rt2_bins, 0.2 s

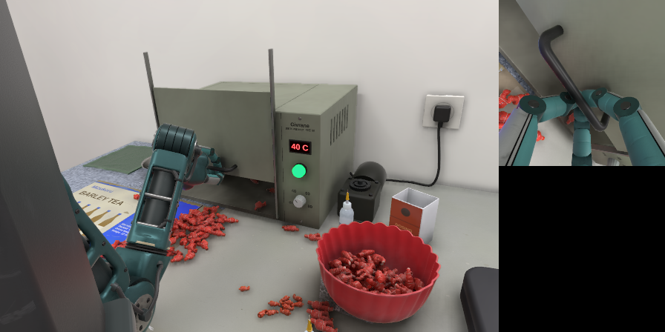R 479 -312 112, 57 -68 -46, -51 -73 45, 0, tips 0 -7 151, 5 3 151, -4 3 151. Camera -256 -140 441, 87 -30 -40, -36 -93 -7

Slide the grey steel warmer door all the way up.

0 128 128 154 121 121 128 178 128 128 128 128 128 128 128 128 128
